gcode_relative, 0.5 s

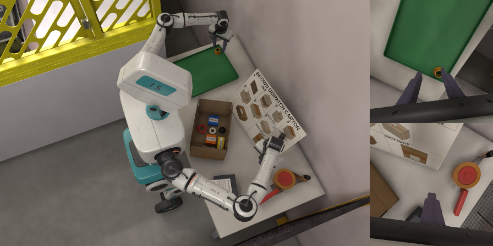R 481 -280 167, 0 0 -100, 34 -94 0, 0. L 556 451 120, 4 2 -100, -64 77 -1, 52. Base. Camera 3 -551 1664, 12 37 -92, 94 -33 -1

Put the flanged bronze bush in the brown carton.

T2 G91 G1 X14.6 Y39.9 Z-15.6 A1.3 B-0.5 C-8.3 S52.3
